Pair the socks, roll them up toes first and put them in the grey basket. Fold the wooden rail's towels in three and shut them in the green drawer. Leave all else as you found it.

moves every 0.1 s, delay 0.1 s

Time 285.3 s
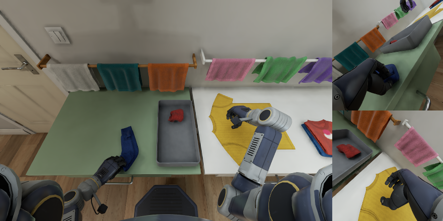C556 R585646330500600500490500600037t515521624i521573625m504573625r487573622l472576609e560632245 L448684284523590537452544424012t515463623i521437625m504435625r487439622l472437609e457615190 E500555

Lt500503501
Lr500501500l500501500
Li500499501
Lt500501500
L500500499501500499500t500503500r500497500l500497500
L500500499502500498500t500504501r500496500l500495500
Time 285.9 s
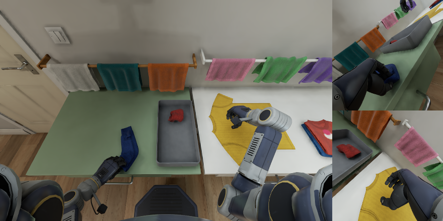C556 R585646330500600500490500600037t515521624i521573625m504573625r487573622l472576609e560632245 L447684284523590537452544424016t515466624i521436625m504435625r487440621l472439609e457615190 E500555

L499500499503499498500t500504501r500495500l500495500
L499500498504500498500t500499500i500502500r500503500l500503500
L500500498504500498500t500493498i500504499m500502499
L500500498504500497500t501488497i500507498m500503499r500505500
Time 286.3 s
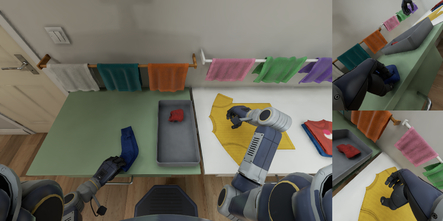C556 R585646330500600500490500600037t515521624i521573625m504573625r487573622l472576609e560632245 L447684284526587542454549426017t515468624i521437626m504435625r487438621l472436609e458616191 E500555

L499500498504500497500t502483494i500509497m500505498l501502500
L499500499504500498500t502483494i500509497m500505499
L499500499504500498500m500504499r500501500l500501500
L499500498504500497500t501488495i499508497m500503499r500501500l500502500
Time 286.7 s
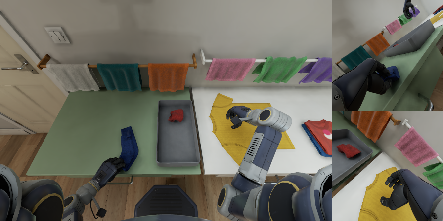C556 R585646330500600500490500600037t515521624i521573625m504573625r487573622l472576609e560632245 L447684284529583547456555429001t516457621i521442624m504440624r487442621l473439609e459617193 E500555

L499500498504500497500t501487495i499509497m500503499r500502500
L500501498504500498500m500504499l500502500
L500500499503500498500
L499500499503500498500t501487494i500511497r500501500l500501500
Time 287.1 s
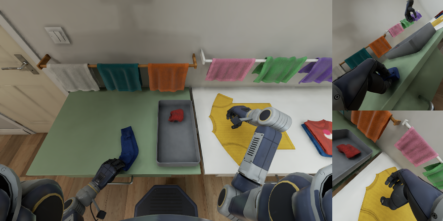C556 R585646330500600500490500600037t515521624i521573625m504573625r487573622l472576609e560632245 L447684283532579552458562433000t516457622i520441624m504441624r487444621l472442609e459618195 E500555

L499500498503500498500m500504499r500501500l500501500
hold
Lt501486494r500501500l500501500
Li499511496m500504498r500501500l500501500
Lt501485494l500501500
Lm501505498r500501500
hold
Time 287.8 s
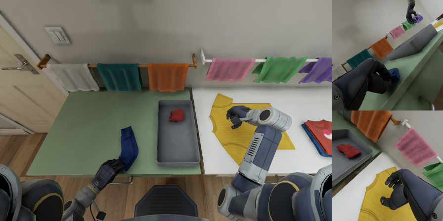C556 R585646330500600500490500600037t515521624i521573625m504573625r487573622l472576609e560632245 L447684283534577554460564435000t516457622i521442625m504442624r487446621l472444609e459619195 E500555

Li500512496r500501500l500501500
hold
hold
Lt501484493r500501500
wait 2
L501498500497500501500
L501495501495500503500i499512495
L501493502492500505500e496491488
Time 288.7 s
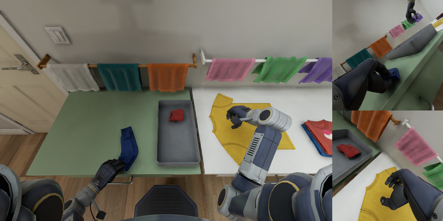C556 R585646330500600500490500600037t515521624i521573625m504573625r487573622l472576609e560632245 L447683284532580551458560432000t516457622i522442625m504442624r487447621l472445609e459618194 E500555

L502491503489500507500
L503490504488500508500
L503490504488499508500
L503491504487499508500
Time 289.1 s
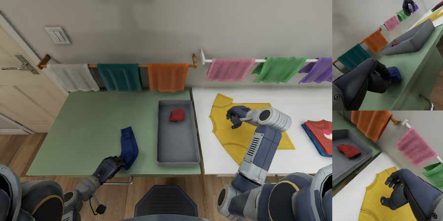C556 R585646330500600500490500600037t515521624i521573625m504573625r487573622l472576609e560632245 L448680285522591536453542423000t517457622i522442625m504442624r487447621l472445609e456614188 E500555

L503491505487499508500
L504492506487499508500
L503492505487498508500
L503493505487498508500
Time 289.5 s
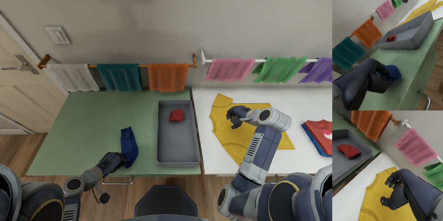C556 R585646330500600500490500600037t515521624i521573625m504573625r487573622l472576609e560632245 L449676287510598517450519415000t516457622i522442625m504442624r487447621l472445609e451613187 E500555

L504494505486498508500
L504495506486498508500
L503497506486498508500
L503499506486498507500
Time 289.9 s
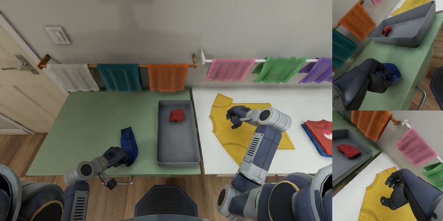C556 R585646330500600500490500600037t515521624i521573625m504573625r487573622l472576609e560632245 L450674289498600496452495412000t516457622i522442625m505442624r487447621l472445609e450619194 E500555

L503499506486498507500
L504500506486499508500
L504501507486499508500
L504501507486499507500
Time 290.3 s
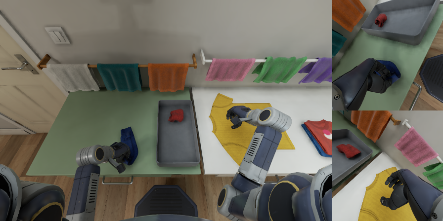C556 R585646330500600500490500600037t515521624i521573625m504573625r487573622l472576609e560632245 L451674291487596474456471415000t516457622i522442625m505442624r487447621l472445609e449626208 E500555

L504501507486499507500
L504501507487499508500
L505501507487499507500
L505502507486499507500
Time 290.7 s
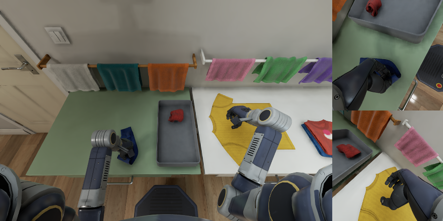C556 R585646330500600500490500600037t515521624i521573625m504573625r487573622l472576609e560632244 L452675293479588457461452421000t516457622i522443625m505443624r487447621l472445609e450630219 E500555

L504503507486499507500
L504505507486498507500
L504507507486498507500
L504508506487499506500
